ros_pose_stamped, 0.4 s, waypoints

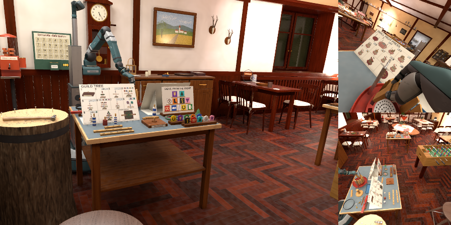R 338 -507 973, 25 -14 -96, 24 -95 20, 12, tips 15 28 124, 15 64 125, 6 45 63. Base. Camera -480 -2679 1311, 48 84 -25, 88 -48 5
pose: {position: {x: 0.3382, y: -0.5075, z: 0.9735}, orientation: {x: 0.981, y: 0.132, z: 0.114, w: 0.087}}
gripper: {position: 0.0116}
thumb: {thumb_x: 0.0153, thumb_y: 0.0282, thumb_z: 0.1245}
index: {index_x: 0.0150, index_y: 0.0644, index_z: 0.1252}
middle: {middle_x: 0.0065, middle_y: 0.0451, middle_z: 0.0626}
base: {forward: 0.0000, left: 0.0000, turn_left: 0.000}

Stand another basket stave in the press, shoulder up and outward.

pose: {position: {x: 0.3398, y: -0.5081, z: 0.9650}, orientation: {x: 0.981, y: 0.131, z: 0.113, w: 0.088}}
gripper: {position: 0.0000}
thumb: {thumb_x: 0.0162, thumb_y: 0.0369, thumb_z: 0.1227}
index: {index_x: 0.0162, index_y: 0.0562, index_z: 0.1232}
middle: {middle_x: 0.0065, middle_y: 0.0444, middle_z: 0.0633}
